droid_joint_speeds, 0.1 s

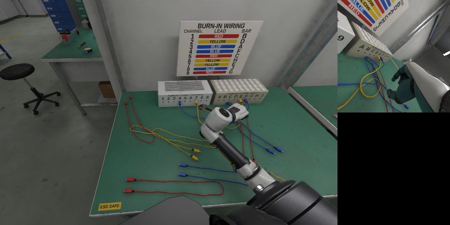R joints -5 37 112 -30 -98 72, 352 -541 923, -2 -50 -86, 28 -83 48, 13, tips 16 27 124, 15 66 126, 6 44 74, -10 40 66, -21 39 59. Torso joints 334. Base. Head -25 44. Camera 86 -40 1435, 62 -30 -73, -42 -91 2

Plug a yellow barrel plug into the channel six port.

[-0.21, -0.47, 0.60, -0.22, -0.19, -1.09, 0.86, 0.000, 0.000, 0.000, 0.000, 0.000, 0.000, 0.000, 0.000, 0.000, 0.000, 0.000, 0.000, 0.000, 0.000, 0.000, 0.000, 0.000, 0.000, 0.00, 0.00, 0.00]
